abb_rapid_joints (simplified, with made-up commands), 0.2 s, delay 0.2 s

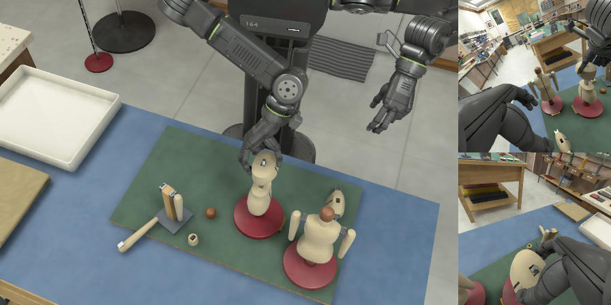R joints 116 -1 -118 83 -88 79 -18, 561 47 264, 30 32 -90, 30 -93 -23, 54, tips 14 6 105, 20 74 106, 6 71 105, -9 36 47, -18 35 43. L joints 139 86 -120 130 89 -65 53, 432 270 345, 1 -31 -95, -100 0 -1, 58, tips 13 -4 105, 20 -74 106, 6 -74 105, -8 -34 55, -18 -33 50. Torso joints 752. Base. Camera 1164 92 1149, -57 -12 -81, -20 98 0
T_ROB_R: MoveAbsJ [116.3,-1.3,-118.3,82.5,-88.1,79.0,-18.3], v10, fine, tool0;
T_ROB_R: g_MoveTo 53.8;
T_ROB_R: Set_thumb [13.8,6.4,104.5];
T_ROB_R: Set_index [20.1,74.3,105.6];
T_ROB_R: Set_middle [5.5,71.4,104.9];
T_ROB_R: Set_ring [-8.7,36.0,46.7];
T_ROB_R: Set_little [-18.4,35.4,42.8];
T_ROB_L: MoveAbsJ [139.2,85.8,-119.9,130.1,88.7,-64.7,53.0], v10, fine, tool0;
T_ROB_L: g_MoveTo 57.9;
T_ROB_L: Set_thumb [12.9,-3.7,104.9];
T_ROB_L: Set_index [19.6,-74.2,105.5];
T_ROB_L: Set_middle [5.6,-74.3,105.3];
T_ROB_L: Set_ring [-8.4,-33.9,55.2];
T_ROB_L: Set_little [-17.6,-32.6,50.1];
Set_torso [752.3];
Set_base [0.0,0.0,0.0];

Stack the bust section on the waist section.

T_ROB_R: MoveAbsJ [109.5,-1.4,-118.9,82.9,-94.8,78.0,-14.3], v150, fine, tool0;
T_ROB_R: g_MoveTo 38.9;
T_ROB_R: Set_thumb [15.0,24.8,102.5];
T_ROB_R: Set_index [18.8,65.1,105.5];
T_ROB_R: Set_middle [5.4,61.2,103.1];
T_ROB_R: Set_ring [-9.0,35.3,47.1];
T_ROB_R: Set_little [-18.0,35.4,43.0];
T_ROB_L: MoveAbsJ [139.3,85.8,-119.9,130.1,88.8,-64.7,53.0], v10, fine, tool0;
T_ROB_L: g_MoveTo 58.0;
T_ROB_L: Set_thumb [13.0,-3.8,104.9];
T_ROB_L: Set_index [19.5,-74.3,105.5];
T_ROB_L: Set_middle [5.5,-74.4,105.4];
T_ROB_L: Set_little [-18.1,-32.7,49.4];
Set_base [-0.2,-0.2,0.0];
